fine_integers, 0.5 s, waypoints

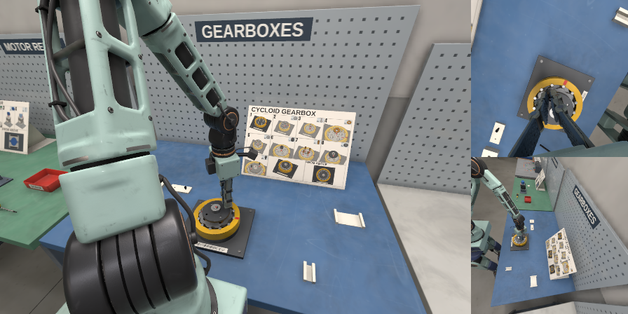R 393 34 99, 0 1 -100, -78 -62 -1, 8. Base. Camera -72 -148 584, 80 25 -54, 28 -96 -3
39348,3444,9920,-28235,13636,14,771,0,0,0

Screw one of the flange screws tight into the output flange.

39166,3387,9969,-25813,17898,98,2268,-5,-11,0
